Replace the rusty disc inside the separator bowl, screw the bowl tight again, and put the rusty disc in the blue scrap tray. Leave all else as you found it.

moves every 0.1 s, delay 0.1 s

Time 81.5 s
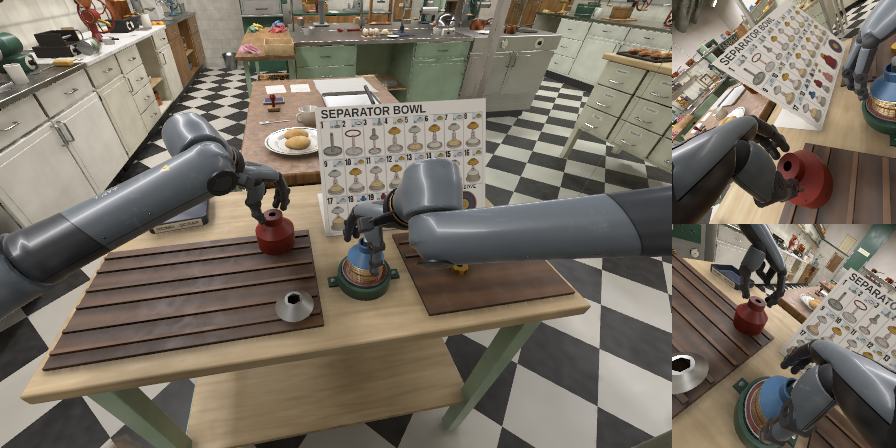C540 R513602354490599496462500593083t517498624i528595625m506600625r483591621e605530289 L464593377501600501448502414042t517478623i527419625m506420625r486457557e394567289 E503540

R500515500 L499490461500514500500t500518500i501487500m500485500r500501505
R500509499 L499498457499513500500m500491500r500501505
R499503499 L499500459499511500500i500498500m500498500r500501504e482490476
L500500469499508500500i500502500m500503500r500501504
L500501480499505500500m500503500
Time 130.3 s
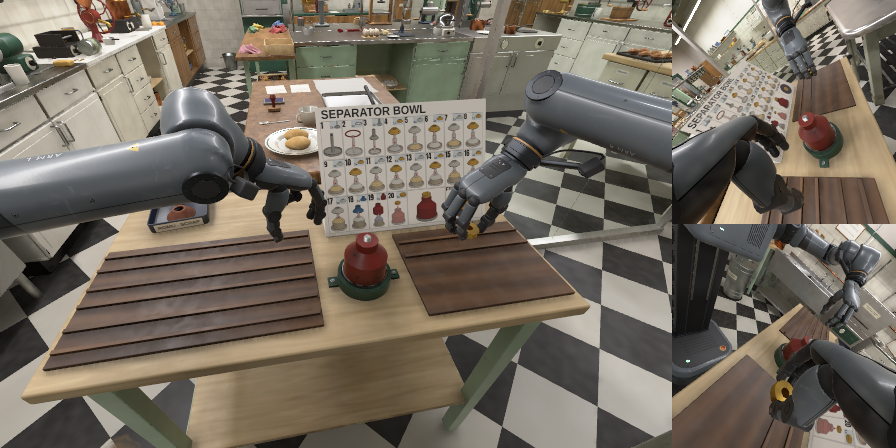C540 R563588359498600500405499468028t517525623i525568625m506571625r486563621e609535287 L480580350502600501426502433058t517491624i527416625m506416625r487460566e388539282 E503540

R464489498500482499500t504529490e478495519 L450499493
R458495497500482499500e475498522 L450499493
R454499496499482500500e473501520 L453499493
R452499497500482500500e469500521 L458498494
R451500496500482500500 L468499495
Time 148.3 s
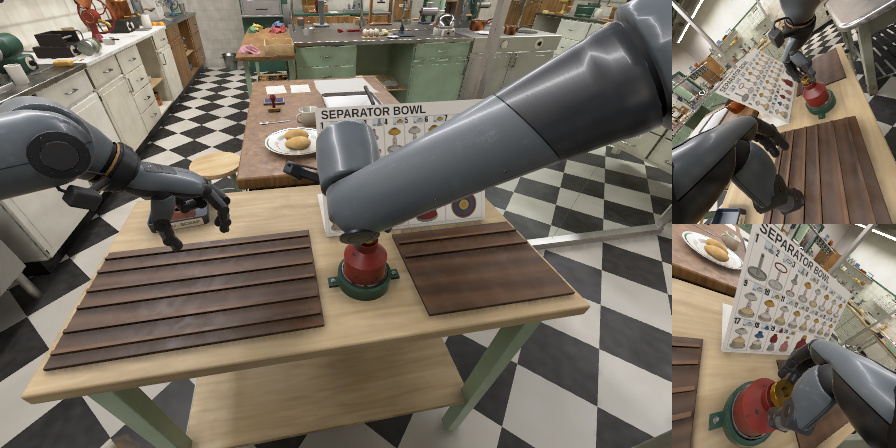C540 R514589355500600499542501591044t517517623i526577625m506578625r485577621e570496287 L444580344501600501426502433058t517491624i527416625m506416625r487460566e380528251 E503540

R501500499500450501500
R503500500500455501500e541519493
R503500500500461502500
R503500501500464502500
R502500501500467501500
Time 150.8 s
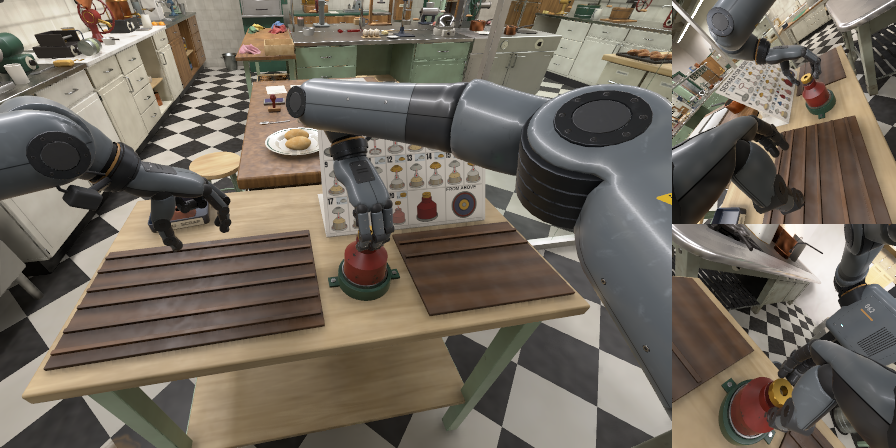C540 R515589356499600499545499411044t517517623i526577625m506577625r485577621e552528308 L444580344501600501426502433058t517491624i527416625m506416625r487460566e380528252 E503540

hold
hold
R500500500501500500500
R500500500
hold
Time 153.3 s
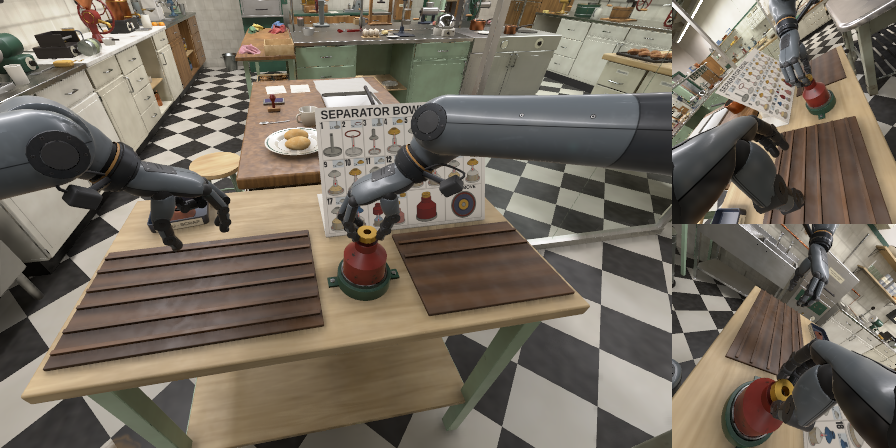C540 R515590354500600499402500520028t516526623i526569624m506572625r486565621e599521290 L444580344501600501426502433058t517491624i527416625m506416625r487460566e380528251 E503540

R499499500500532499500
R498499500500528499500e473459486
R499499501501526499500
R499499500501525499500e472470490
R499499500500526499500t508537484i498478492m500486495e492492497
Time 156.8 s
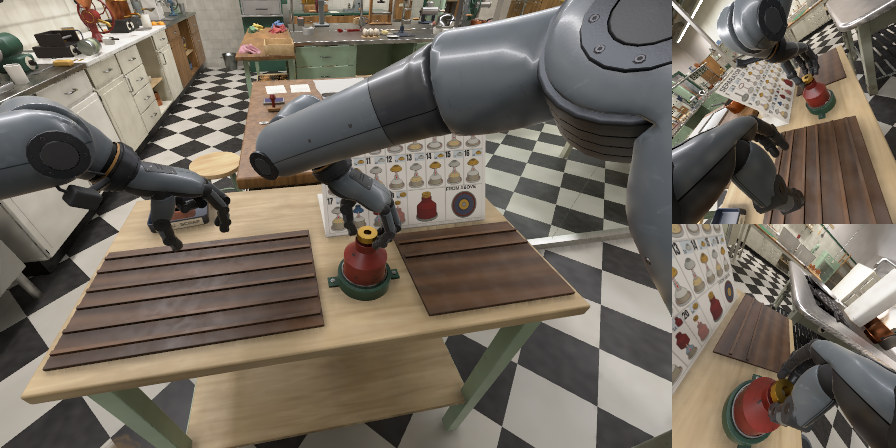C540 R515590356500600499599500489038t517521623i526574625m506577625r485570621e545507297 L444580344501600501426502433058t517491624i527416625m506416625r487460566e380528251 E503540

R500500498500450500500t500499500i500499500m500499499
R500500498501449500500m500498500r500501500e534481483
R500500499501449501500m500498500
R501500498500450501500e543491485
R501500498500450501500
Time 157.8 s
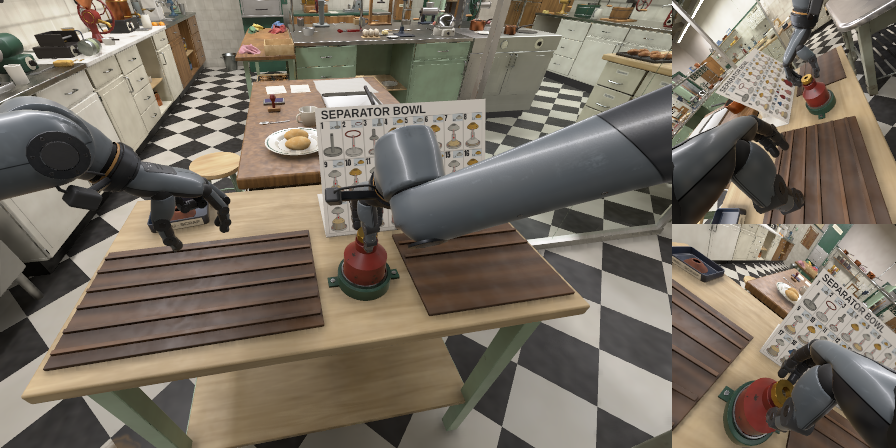C540 R514590354500600498477501597044t517516623i526577625m506577624r485577621e586500283 L444580344501600501426502433058t517491624i527416625m506416625r487460566e380528251 E503540

R502500501500466501500
R501500501500470501500e514514503
R502500501500472500500e523530508
R503501501500470500500e526542512
R503501501500466500500e523551516
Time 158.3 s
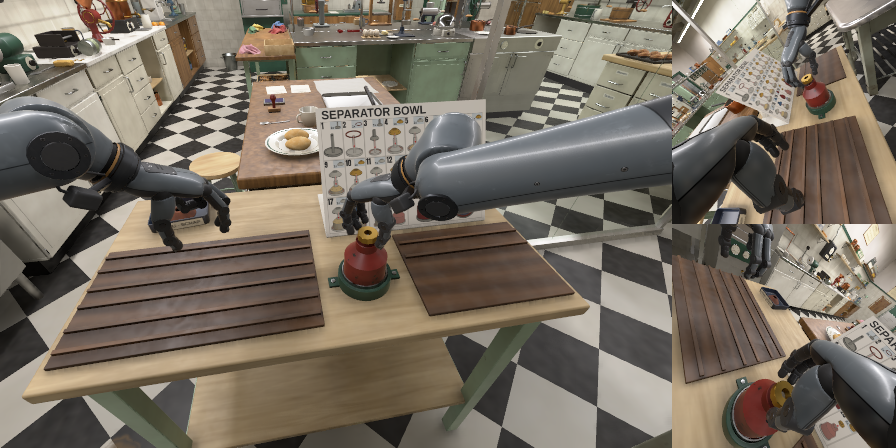C540 R515590354500600499424501565044t517516623i526577625m506577624r485577621e596508284 L444580344501600501426502433058t517491624i527416625m506416625r487460566e380528251 E503540

R502500501500462500500e515554518
R502500501500458500500
R502500501500453500500
R501500501500449500500
R500501501499448500500
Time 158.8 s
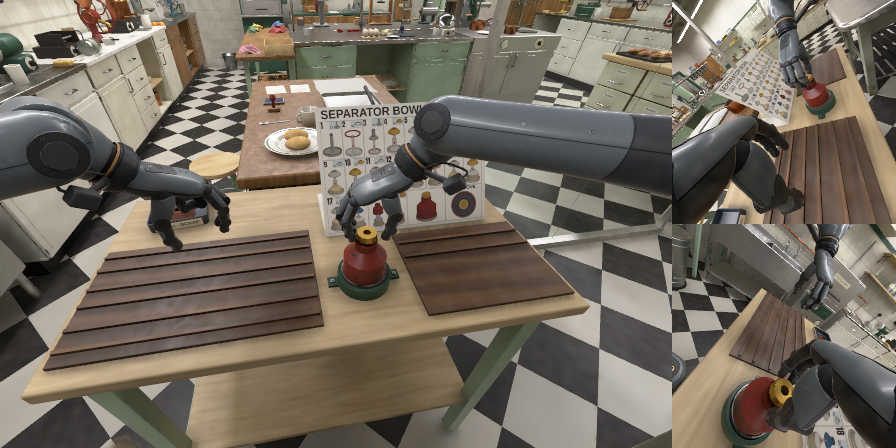C540 R516590355500600500400500496044t517516623i526577625m506577624r485577621e600532294 L444580344501600501426502433058t517491624i527416625m506416625r487460566e380528251 E503540

R500501501499448500500e456517528
R500501501500449500500
R500500501501449499500e448502521
R499500501501449498500
R499500501501450498500e451496510
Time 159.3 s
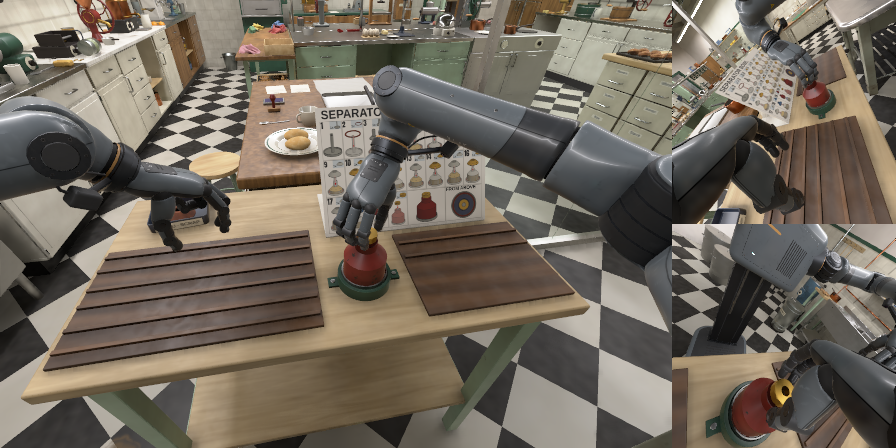C540 R516590355498600499447498415044t517516623i526577625m506577624r485577621e577541307 L444580344501600501426502433058t517491624i527416625m506416625r487460566e380528251 E503540

R499501501501453499500e453479505
R499499501501456498500e455466497
R500497501501459498500e462468494
R500497501501466498500e475478493
R500499501501474499500
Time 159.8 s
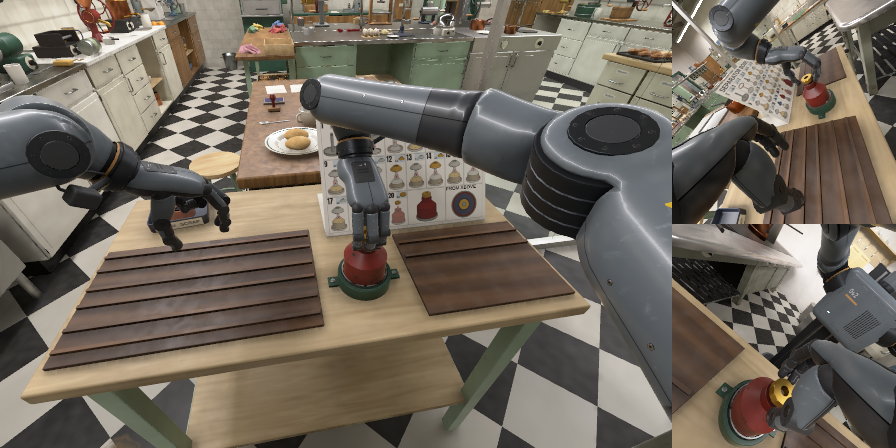C540 R515590355498600498530499405044t517516623i526577625m506577624r485577621e555530308 L444580344501600501426502433058t517491624i527416625m506416625r487460566e380528251 E503540

R501500501501483499500
R501500501
hold
hold
R500500500500500500500e498497499
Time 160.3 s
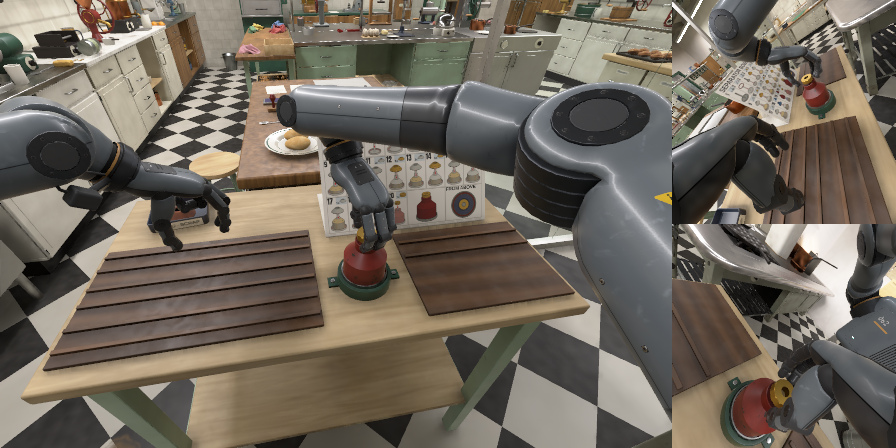C540 R515590356499600499555499416044t517516623i526577625m506577624r485577621e551528307 L444580344501600501426502433058t517491624i527416625m506416625r487460566e380528251 E503540

R500500500e495494498
Re492492497
Ri500499500r500499500e492491495
Rt500506500i499494500m500494500r501494500
R500500500500502500500t500512500i499488500m500488500r501488500
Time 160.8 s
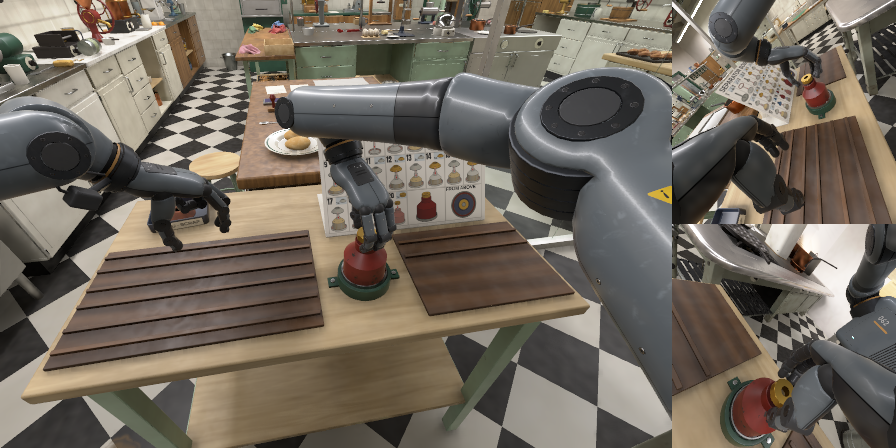C540 R515590356500600499555499416044t517516623i526577625m506577624r485577621e549524306 L444580344501600501426502433058t517491624i527416625m506416625r487460566e380528251 E503540

R501500500500505500500t500508500i499492500m500492500r501493500
R501500500500508500500t500509498i500496499m500499499
R500501500500516500500t502522493i499490496m500496497
R500501500500526500500t504536486i499482493m500491496e504502501
R501500499500536500500t505536485i498480493m500489496
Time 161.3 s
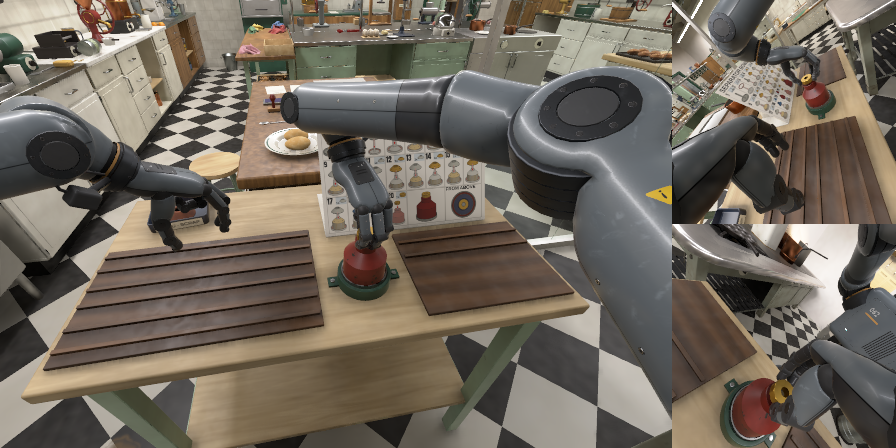C540 R516590356500600499542499409030t516524623i526570625m506573624r486568621e549525307 L444580344501600501426502433058t517491624i527416625m506416625r487460566e380528251 E503540

R501500498500545500500t504530490i498481495m500487497r500498500e529505504
R500500498499549500500t504525492i499483496m500488497r500497500e546510502
R500500498499550500500e556512498
R500500498500551500500m500489497e562514493
R500500499500551500500t505528490i499483495e561512486
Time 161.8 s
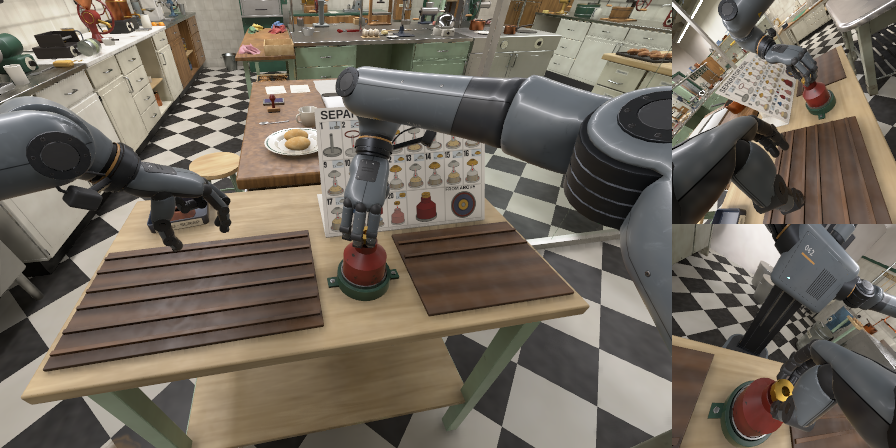C540 R516590355500600499462499408029t516526623i526569625m506572624r486566621e567529307 L444580344501600501426502433058t517491624i527416625m506416625r487460566e380528251 E503540

R500500499500551500500t505532488i498480494m500487497
R499500499499551500500t506535486i498478493m500486496
R499500499499552500500t506537484i498477492e535477472
R499500500500552500500m500486495
R499500500500548500500e515466472
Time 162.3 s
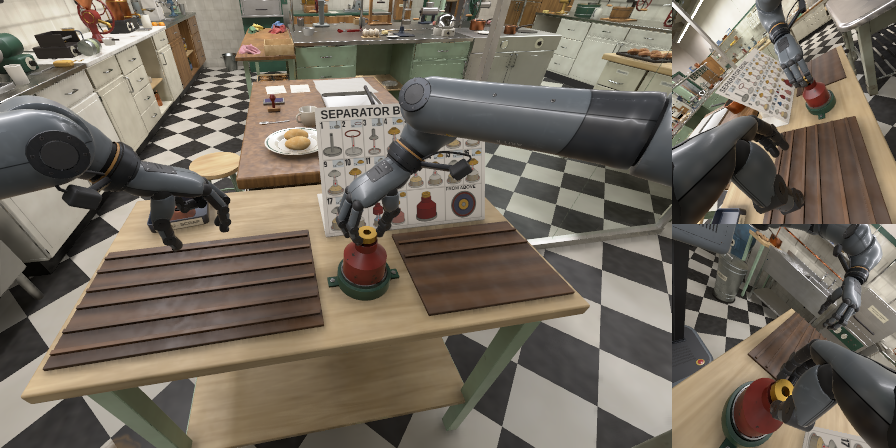C540 R515590354500600499402500480028t516526623i526569625m506572625r486566621e593526296 L444579344501600501426502433058t517491624i527416625m506416625r487460566e380528251 E503540

R499500500500544500500
R498500501500541500500
R498500501500535500500e471450482
R497500501500531500500
R497500501500530499500
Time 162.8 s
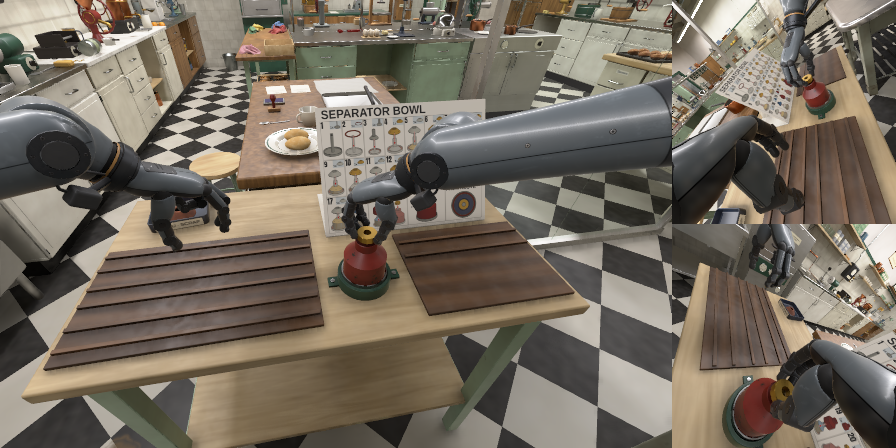C540 R515590354499600499418500557028t516526623i526569624m506572624r486566621e592504284 L444579344501600501426502433058t517491624i527416625m506416625r487460566e380528252 E503540

R499498502500524499500e437459481
R500498502500516499500e475486491
R500499501500511500500t507534486i498480493m500487496
R500499501500509501500t508535486
R500499501500509500500t507533487i498481494
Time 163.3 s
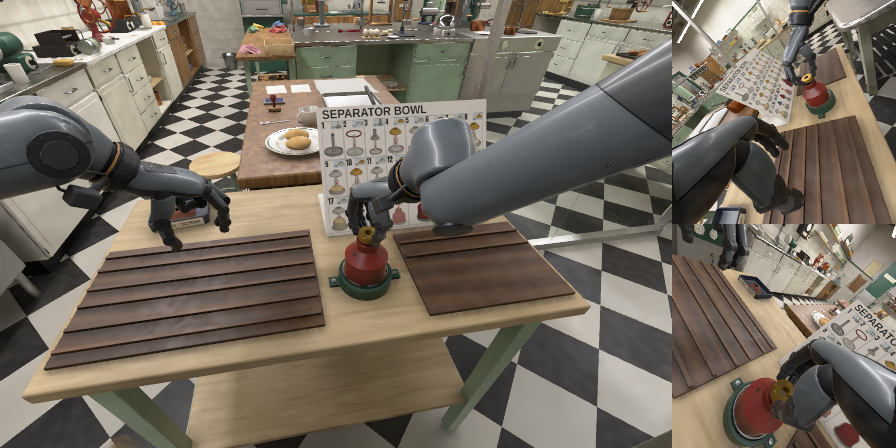C540 R515590354500600498445501583028t516526623i526569624m506572624r486566621e572488277 L444580344501600501426502433058t517491624i527416625m506416625r487460566e380528251 E503540

R499499501500509499500t505527491i499484495m500489497
R499499500500509500500t504525491m500490497e511506504
R500499500500509500500t504528490
R500499501500509500500t505531488i498481494m500488496e508506503
R499499500501508500500t505530489i498482495m500489497
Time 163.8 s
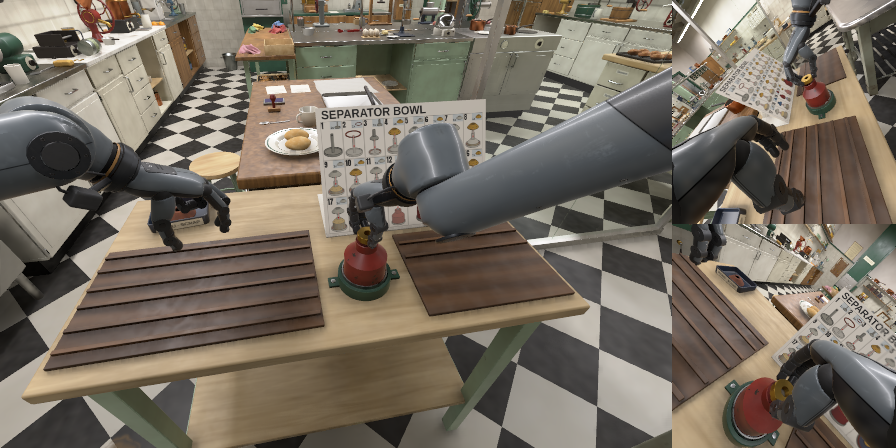C540 R515590354499600499460501592029t518525623i526569624m506572624r486566621e577491278 L444580344501600501426502433058t517491624i527416625m506416625r487460566e380528251 E503540

R499499500500508500500t505532488i498481494m500488497e506505503
R500499501500511500500t504530488e504505504
R499500501500525500500t504530489i498482494m500489496e504511511
R499499501499541500500t505534486i498479493m500488496e495514518
R499499502499549500500t505537484i498477492m500486495
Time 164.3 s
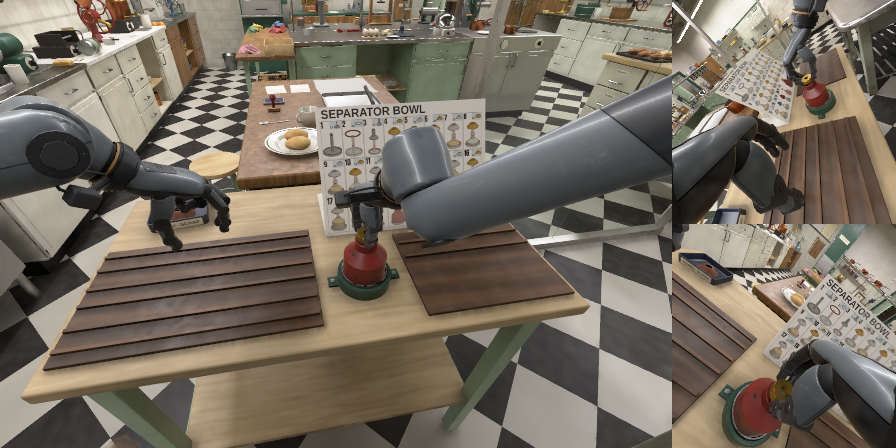C540 R514590355499600499485500599028t518526623i526569625m506572625r486566621e580495282 L444579344501600501426502433058t517491624i527416625m506416625r487460566e380528251 E503540

R499499502499551499500
R499499502499552499500i498478492
R500499502499552499500e454505514
R501499501499551499500
R501499501499551499500
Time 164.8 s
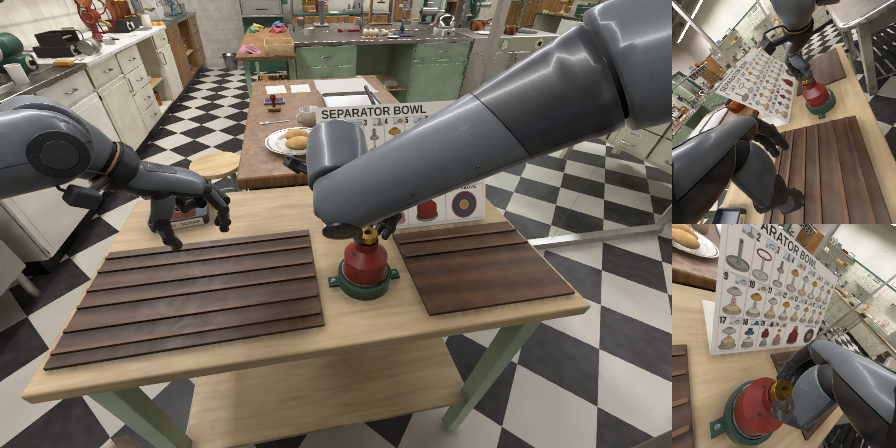C540 R514590355499600499572502569028t516525623i525568624m506572624r486566621e562497290 L444579344501600501426502433058t517491624i527416625m506416625r487460566e380528251 E503540

R501499501499551499500e463518513
R501499500499551499500
R501499500499546499500t507536485i498480493m500487496e475522512
R500499500499539500500
R500499499500529500500
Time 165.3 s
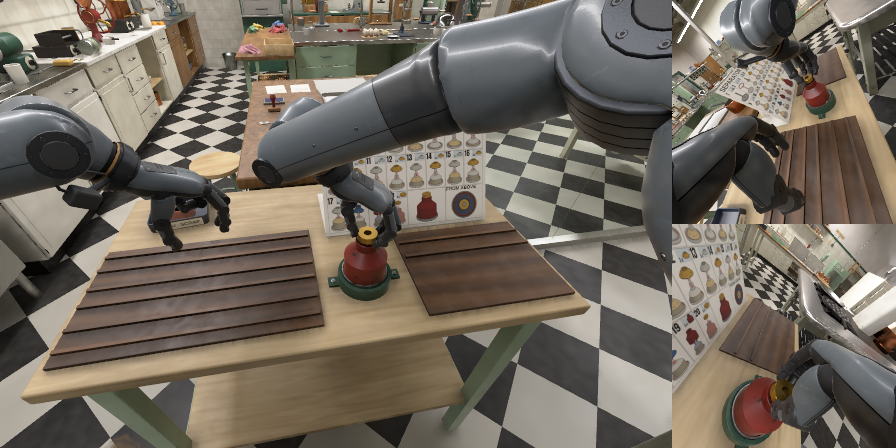C540 R515590356500600499599500483028t516526623i525569624m506572625r486566621e544507297 L444580344501600501426502433058t517491624i527416625m506416625r487460566e380528251 E503540

R500499499500520500500
R500499499500511500500t505533487i498480494m500487496
Rt504526491i499484496m500490497
Rt504525492i499485496
hold
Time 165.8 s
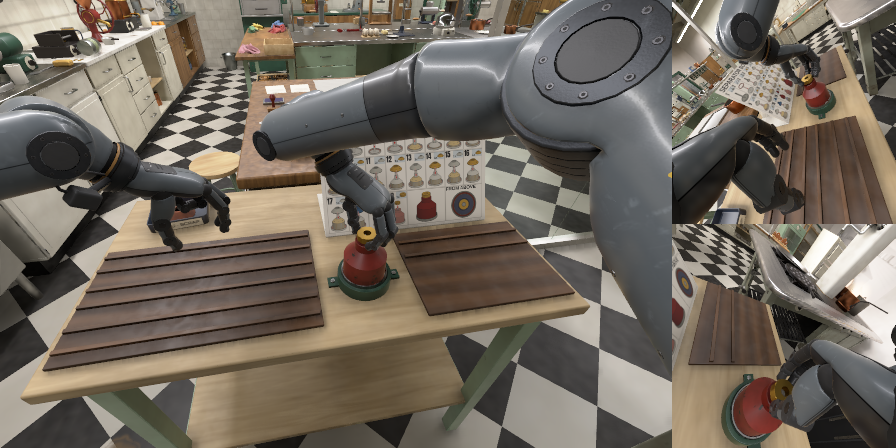C540 R515590356500600499587500452029t517526623i526569625m506572625r486566621e542513300 L444580344501600501426502433058t517491624i527416625m506416625r487460566e380528251 E503540

Rt503520494i499488496m500492497
R500500500500499500500t501508498i500495499m500497499
R500499500500498500500t499500500i500501500m500501500
R499499500500494500500t500499500i500501500m500501500r500502500
R499500500500490500500t500499500i500502500m500502500r500503500
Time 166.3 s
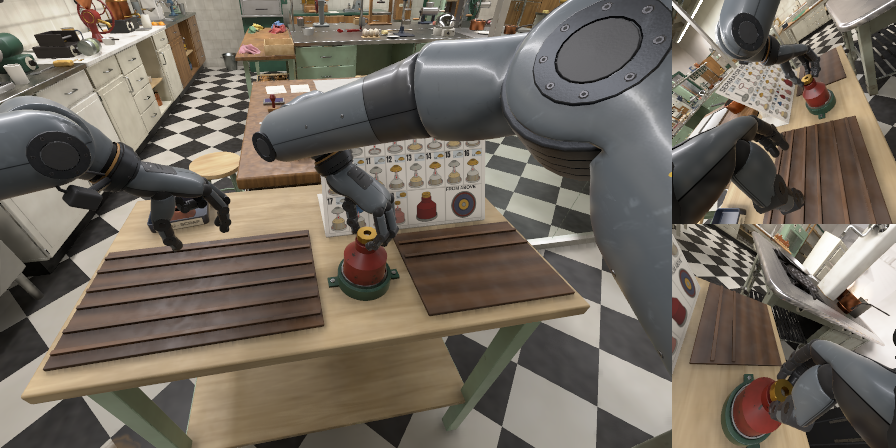C540 R515590356500600499589500454032t518524623i526571625m506573625r486566621e542513300 L444580344501600501426502433058t517491624i527416625m506416625r487460566e380528251 E503540

R499500500500481501500t500498500i500502500m500502500r500504500e503488494
R499500499500471501500t500494500i500504500m500505500r499506500
R499499499501460500500t499492500i501506500m500506500r499509500
R499499499501451500500t499494500i500504500m500504500e521474484
R500499498501446501500i500501500m500500499
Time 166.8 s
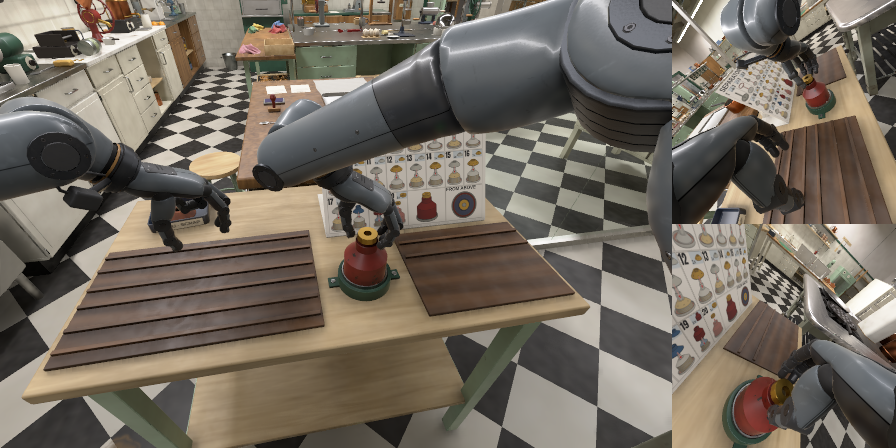C540 R514590356500600499600500507044t517518623i526577625m506579625r485574621e546506296 L444580344501600501426502433058t517491624i527416625m506416625r487460566e380528251 E503540

R500500498500445501500m500497500
R500500498500446501500e538483483
R500500499501446501500
R501500498501445501500e548494484
R501500498501445501500
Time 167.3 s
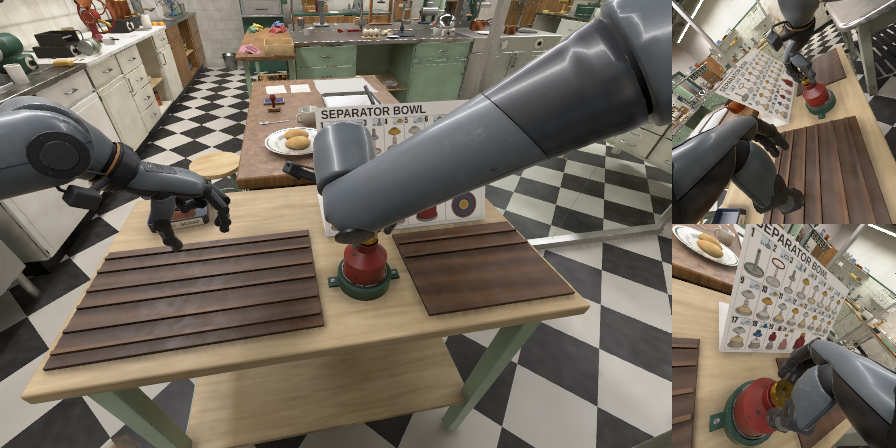C540 R514590355500600499545501589045t517516623i526577625m506577625r485577621e565495287 L444580344501600501426502433058t517491624i527416625m506416625r487460566e380528251 E503540

R502500498500446501500e558517492
R503501499500448501500
R503500501500456502500
R502500501500465501500
R501500501500471501500
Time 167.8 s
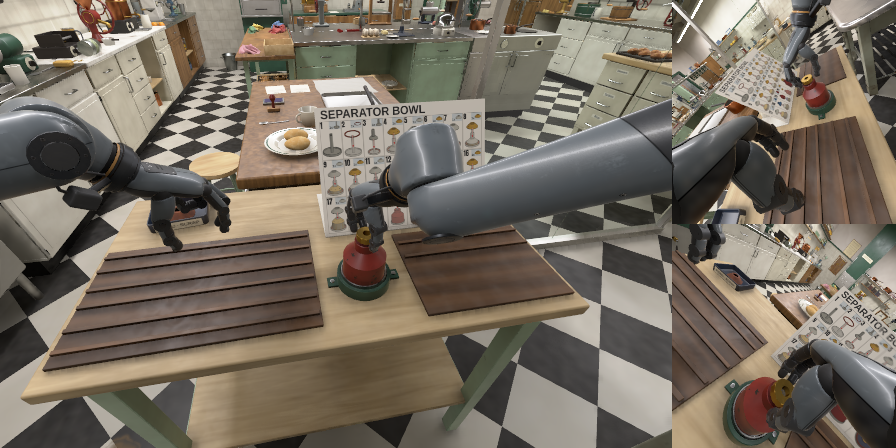C540 R514590354500600499454501589045t517516623i526577625m506577625r485577621e589501283 L444580344501600501426502433058t517491624i527416625m506416625r487460566e379528251 E503540

R501500501500472501500e511511502
R502500501500472501500e521527507
R503501501500470500500e527541511
R503501500500469500500e523546514
R502500500500465500500e516550517
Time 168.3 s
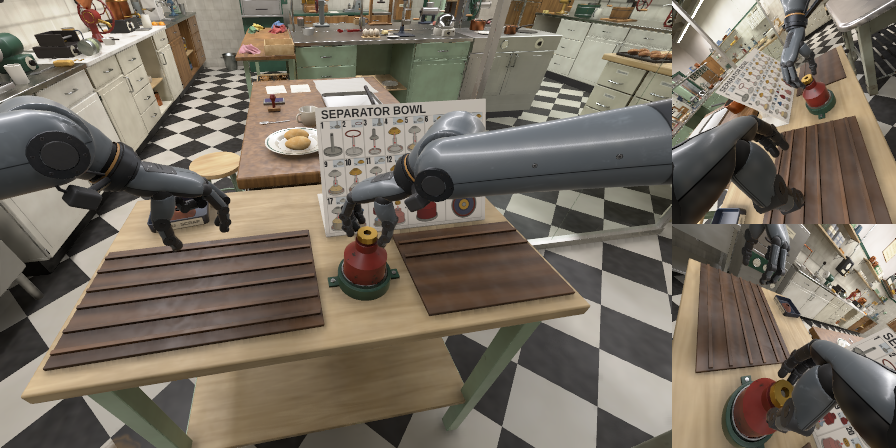C540 R515590354500600499414500552045t517516623i526577625m506577625r485577621e598512285 L444579344501600501426502433058t517491624i527416625m506416625r487460566e380528251 E503540

R502500500500457500500e505552522
R502500501500451500500
R501500502500448500500
R500500501500446500500e462523531
R500501501500444500500
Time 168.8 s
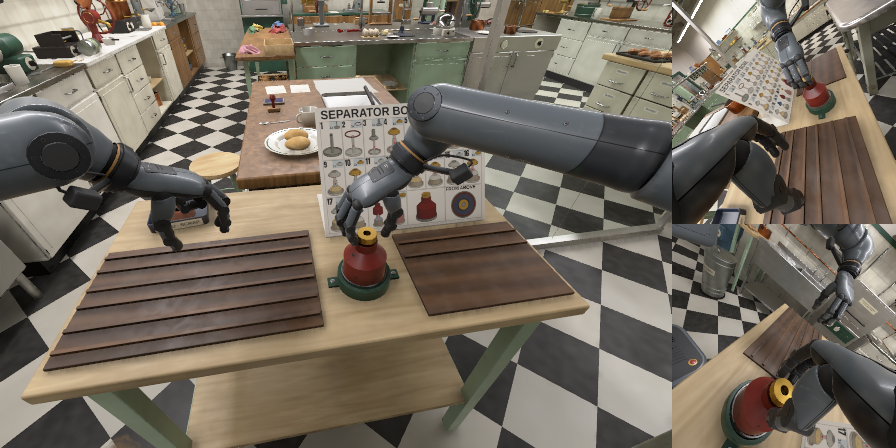C540 R516590355499600499405499469045t517516623i526577625m506577625r485577621e597535297 L444580344501600501426502433058t517491624i527416625m506416625r487460566e380528251 E503540

R500501501500444500500e447511527
R500501501500445499500e444502521
R499500501501447498500e445498516
R499500501501450498500e451494509
R499500501501452498500e453478502
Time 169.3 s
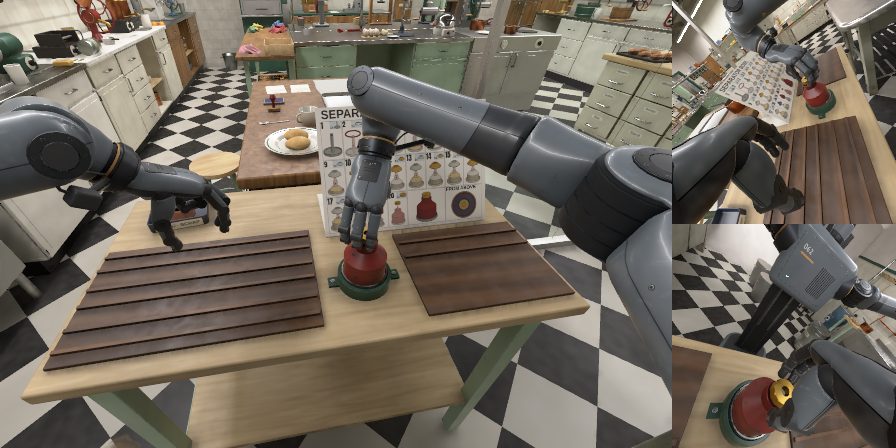C540 R516590355498600499478498403045t517516623i526577625m506577625r485577621e571540309 L444580344501600501426502433058t517491624i527416625m506416625r487460566e380528251 E503540

R499499501501457498500e457467496
R500497501501463498500e466471494
R500498501501471499500e480481494
R501499501501480499500
R501500501501489499500
